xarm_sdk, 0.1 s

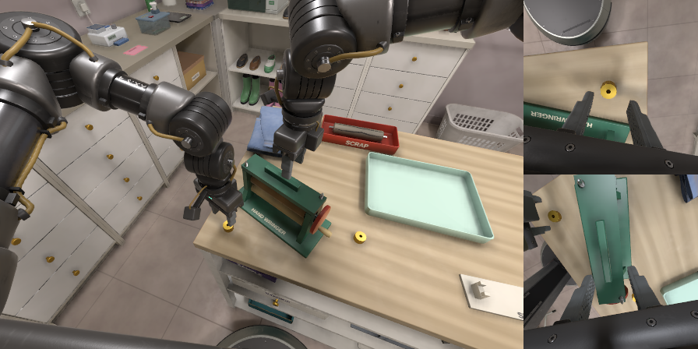R 480 -26 213, 0 0 -100, 88 -48 0, 47. L 418 136 74, 0 0 -100, 55 83 0, 47. Base. Camera 127 8 589, 65 7 -76, 10 -99 0
right.set_servo_cartesian([479.6, -26.2, 212.6, 179.9, -0.1, 61.6])
right.set_gripper_position(359)
left.set_servo_cartesian([417.7, 136.3, 73.8, 179.9, -0.2, 146.3])
left.set_gripper_position(364)
base.move(0.0, 0.0, 0.0)

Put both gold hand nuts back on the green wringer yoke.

right.set_servo_cartesian([465.7, -74.9, 212.5, 179.9, -0.1, 76.1])
left.set_servo_cartesian([418.2, 132.6, 74.0, 180.0, -0.2, 146.4])
